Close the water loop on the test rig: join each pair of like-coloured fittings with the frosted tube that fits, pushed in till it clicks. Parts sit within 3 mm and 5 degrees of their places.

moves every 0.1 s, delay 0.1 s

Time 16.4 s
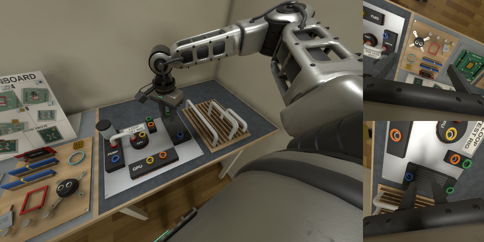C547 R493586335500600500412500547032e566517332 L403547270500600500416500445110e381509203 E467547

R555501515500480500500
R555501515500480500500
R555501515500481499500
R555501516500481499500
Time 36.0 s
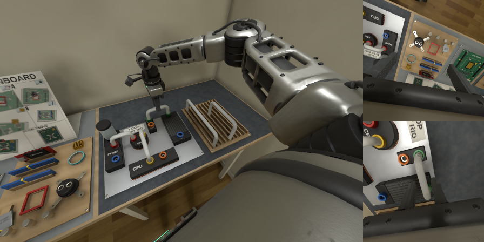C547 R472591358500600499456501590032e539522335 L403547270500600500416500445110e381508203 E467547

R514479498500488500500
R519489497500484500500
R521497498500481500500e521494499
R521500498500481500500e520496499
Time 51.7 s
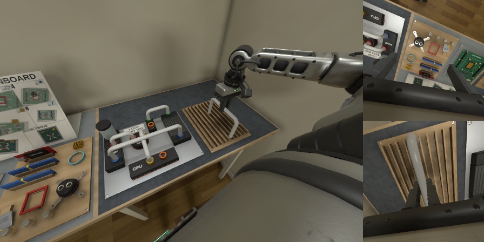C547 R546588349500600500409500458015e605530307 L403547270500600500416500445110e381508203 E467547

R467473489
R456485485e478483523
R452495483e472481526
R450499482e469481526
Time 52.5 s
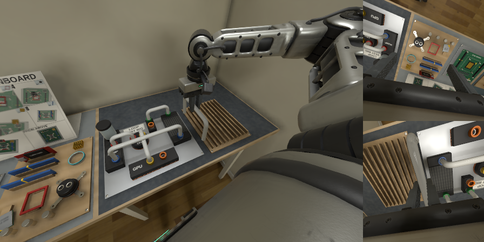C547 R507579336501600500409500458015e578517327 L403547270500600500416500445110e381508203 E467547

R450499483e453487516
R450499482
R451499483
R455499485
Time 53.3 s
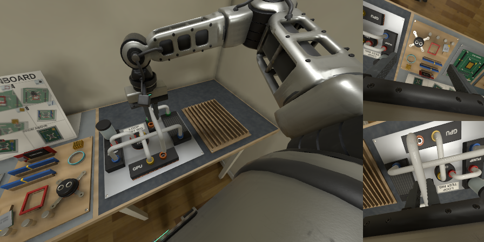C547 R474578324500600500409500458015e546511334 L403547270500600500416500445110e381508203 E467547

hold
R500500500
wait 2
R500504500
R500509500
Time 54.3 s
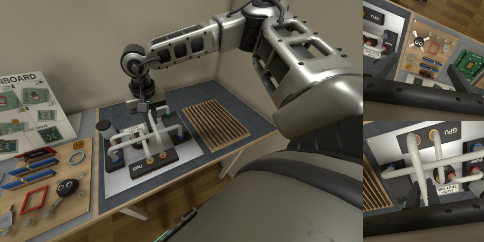C547 R473585324500600500409500458015e543514334 L403547270500600500416500445110e381508203 E467547

R500511500
R500511500
R500511500
R501514500
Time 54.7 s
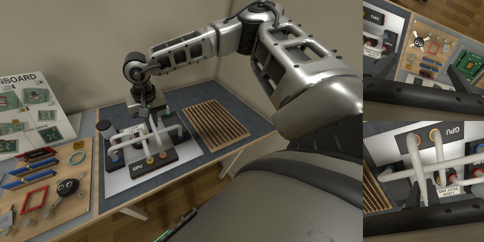C547 R473587324500600500409500458015e542515335 L403547270500600501416500445110e381508203 E467547

R501515501
R501513500
R501509500
R501505500
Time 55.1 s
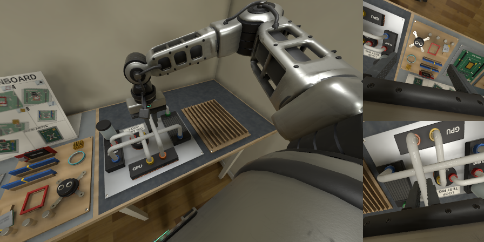C547 R473587324499600500409500458015e542516335 L403547270500600501416500445110e381508203 E467547

R500501500
R500497500
R500496500
hold
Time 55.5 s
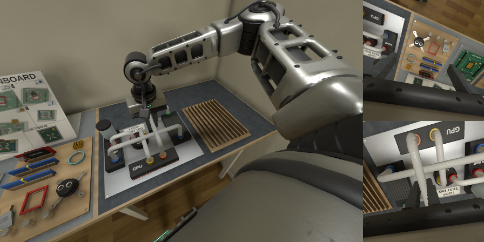C547 R473587323500600500409500458015e543515335 L403547270500600500416500445110e381508203 E467547

hold
R500496500499500500517
hold
hold
hold
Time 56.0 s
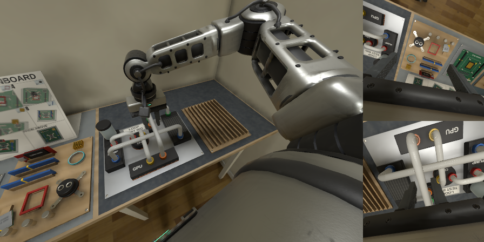C547 R473586324499600500409499458032e543515335 L403547270500600500416500445110e381508203 E467547

R500498500
R500493500
R501484499500500500540
R502474499501500500540
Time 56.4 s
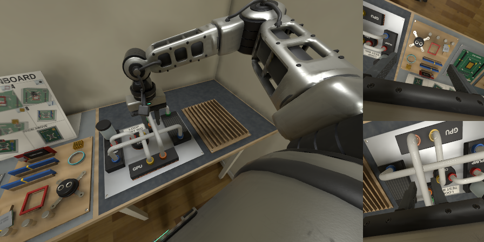C547 R473584324500600499409499458032e544514334 L403547270500600500416500445110e381508203 E467547

R506465495501500500540e508481495
R513460489500500500540e514479494
R518461485500500500537e519482494
R518466485e517485494
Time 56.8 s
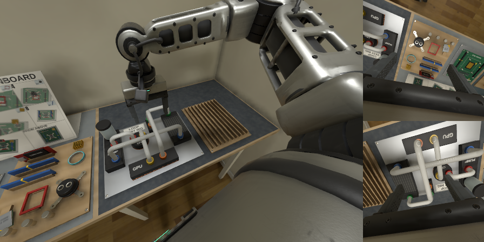C547 R477569320499600500409499458110e549506332 L403547270500600500416500445110e381508203 E467547

R515475487500500499500e513489495
R510484491e507492496
R505492496
R502497499
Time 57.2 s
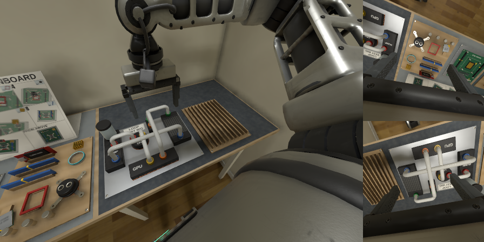C547 R482560316500600501409500458110e553502331 L403547270500600500416500445110e381508203 E467547

hold
hold
hold
hold
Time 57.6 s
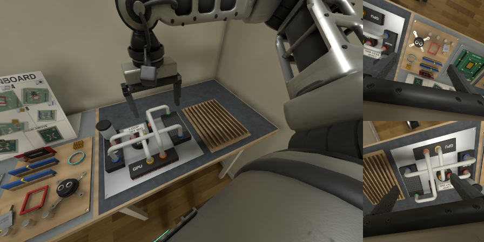C547 R483559316500600500409500458110e554502330 L403547270500600500416500445110e381508203 E467547

hold
hold
hold
hold
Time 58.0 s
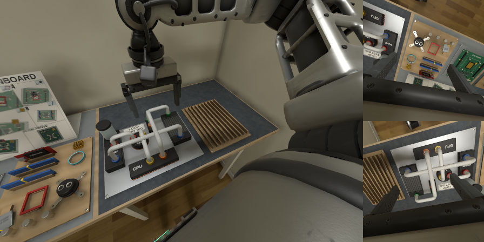C547 R483559316500600500409500458110e553502330 L403547270500600500416500445110e381508203 E467547

done
